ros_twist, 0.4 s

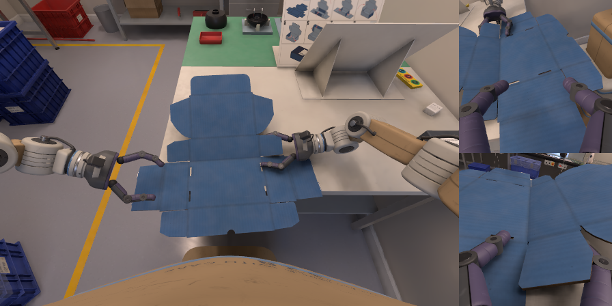R 443 -110 819, 0 96 -28, 99 4 15, 68, tips 0 -42 146, 0 43 147. L 315 197 880, 0 -88 -48, -97 11 -20, 72, tips 0 45 146, 0 -44 147. Base. Head 0 56. Camera 93 1 1337, 56 0 -83, 0 -100 0

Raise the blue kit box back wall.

right_twist: {linear: {x: 0.001, y: 0.000, z: 0.000}, angular: {x: 0.00, y: 0.00, z: 0.00}}
right_gripper: {position: 0.070}
right_thumb: {thumb_x: 0.000, thumb_y: -0.003, thumb_z: 0.000}
right_index: {index_x: 0.000, index_y: 0.000, index_z: 0.000}
left_twist: {linear: {x: 0.207, y: 0.068, z: -0.080}, angular: {x: -0.41, y: 0.52, z: 0.22}}
left_gripper: {position: 0.073}
left_thumb: {thumb_x: 0.000, thumb_y: 0.000, thumb_z: 0.000}
left_index: {index_x: 0.000, index_y: 0.000, index_z: 0.000}
cmd_vel: {linear: {x: 0.000, y: 0.000}, angular: {z: 0.000}}
head: {pan: 0.00, tilt: 0.00}
